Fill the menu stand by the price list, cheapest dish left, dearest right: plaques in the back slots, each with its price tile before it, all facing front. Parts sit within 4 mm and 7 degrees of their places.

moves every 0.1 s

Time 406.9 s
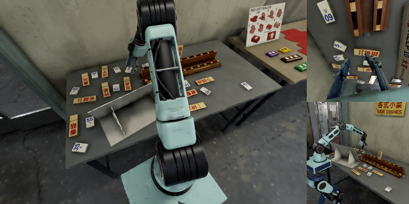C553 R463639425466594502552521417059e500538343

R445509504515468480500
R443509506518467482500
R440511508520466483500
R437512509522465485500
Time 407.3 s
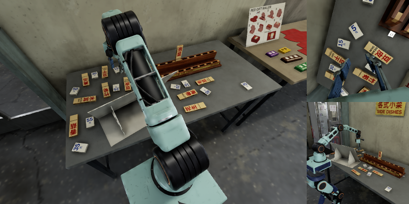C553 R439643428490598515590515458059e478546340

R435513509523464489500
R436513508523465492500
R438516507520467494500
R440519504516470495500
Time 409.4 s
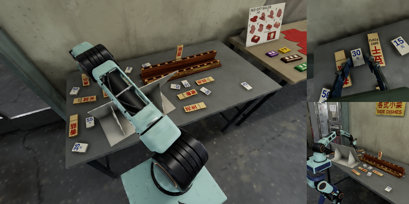C553 R396659432483587547594500534054e458565335

R499506500
R500505500
R500506500
R500506500
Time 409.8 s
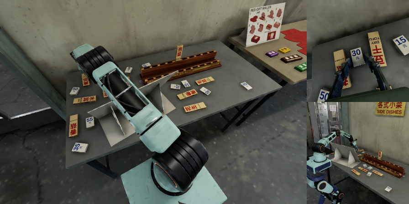C553 R396661432483587547594500534054e458566335

R500506500
hold
R500500500
hold
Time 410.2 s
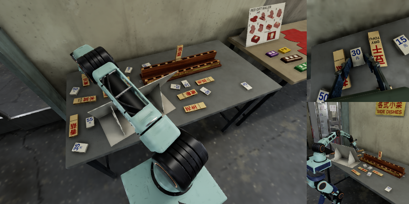C553 R396662432483587547594500534054e458567335

hold
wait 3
R500500500500500500476
hold
hold
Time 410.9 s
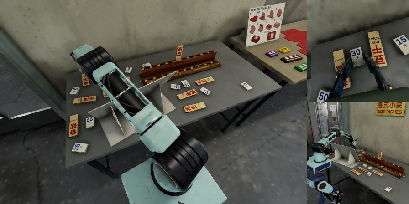C553 R396662432483587547594500534043e458567335

hold
hold
hold
hold
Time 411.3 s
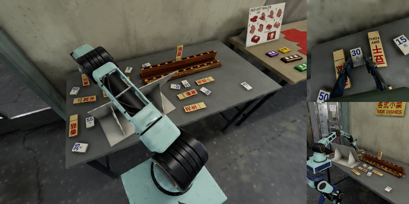C553 R396662432483587547594500534041e458567335

hold
R500497500
R501492500
R501486499
R502484493
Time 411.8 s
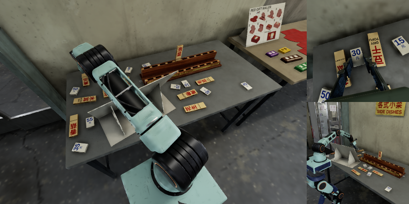C553 R397659432483587547594500534041e458564335

R508488474501503498500
R516494454502507496500
R522494441502515495500
R525491437500523494500
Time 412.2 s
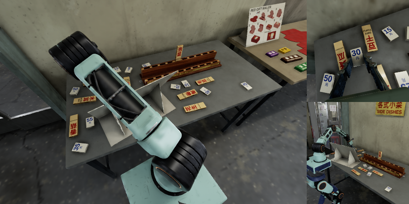C553 R401655418488586550596497528041e453548319

R524489435499530495500
R523488434499535498500
R522494433500538500500
R521502434500539502500
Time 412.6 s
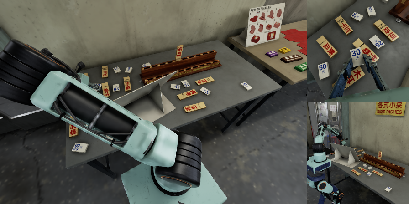C553 R411650391513586549598494483041e444542293

R518516438500536503500
R516526446501530503500
R511527463501519502500
R506521479500510501500
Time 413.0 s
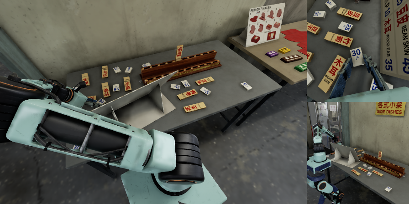C553 R418658366530587540580500440041e439546280

R503512491
R501506497500502500500
hold
hold
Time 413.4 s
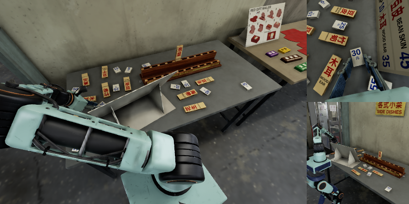C553 R419661363532587538576500435041e438547279

hold
hold
hold
R500500500
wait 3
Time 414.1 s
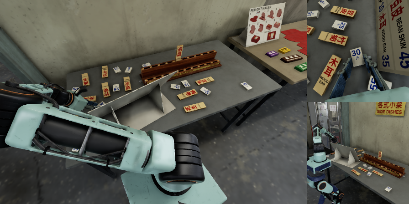C553 R419661362532587538576500435041e438547279

R500501501500500500513
hold
hold
hold
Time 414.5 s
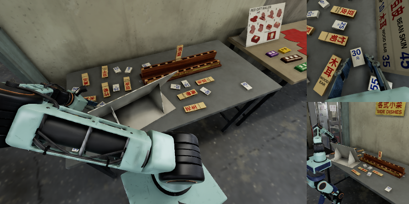C553 R419661363532587538576500435054e438547279

R500499500
R501496500
R501491500
R501486501499500501500
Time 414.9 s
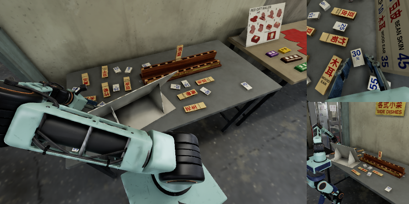C553 R419658363532587538576500435054e439546279

R503486504494500504500
R507491508483500510500
R510495511474500516500
R509496512470501520500
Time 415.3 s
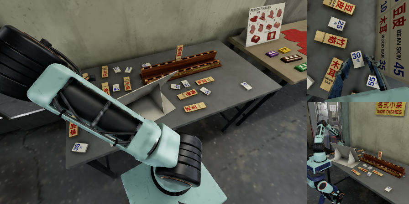C553 R422655365520596518576496435054e449536294

R507497508469501523500
R505497506469501525500
R505497505468502526500
R504497505468502528500
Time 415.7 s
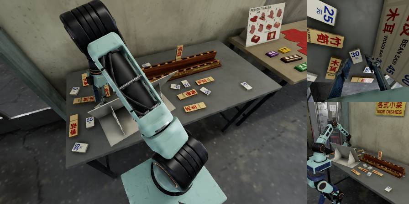C553 R425654368486595474576493436054e468535324

R503499506470502528500
R502501506472502528500
R502504505476502525505
R502506505482501519500
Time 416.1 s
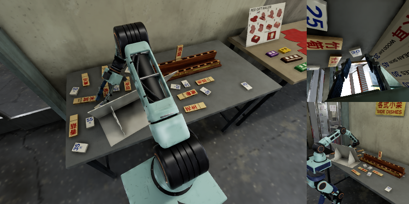C553 R426655370453566441577498436054e485553347

R501506503489501513500
R500505501495501506500
R500503500498500502500
hold
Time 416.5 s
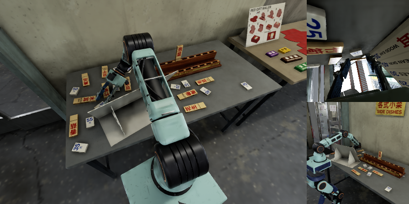C553 R426656371445553435576500435059e489563353

hold
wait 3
R500501500
R500503500
R500505500
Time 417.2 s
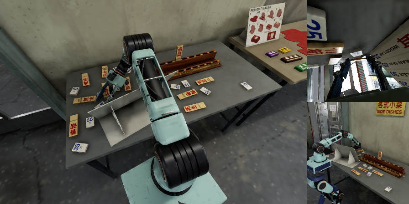C553 R426657371445553435576500436059e489563353

R500506500
R500506499
R500506499
R500506500
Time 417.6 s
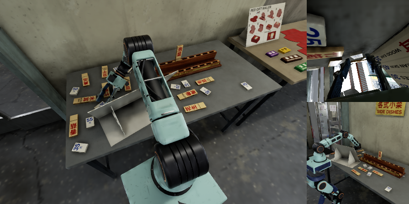C553 R426660370445553435577500436059e489565353

R499506500
R500506500
R500506500
R500506500
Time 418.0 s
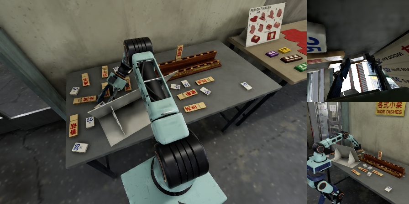C553 R426662370445553435577500436059e488567354

R500505500
R500500500
hold
hold
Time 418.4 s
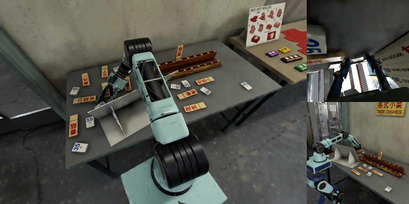C553 R426662370446553435577500436059e488567354

hold
hold
hold
R500500500500500500471
hold
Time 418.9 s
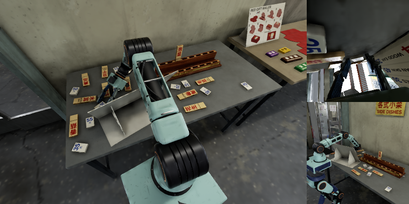C553 R426662370446553435577500436053e488567354

hold
hold
hold
hold
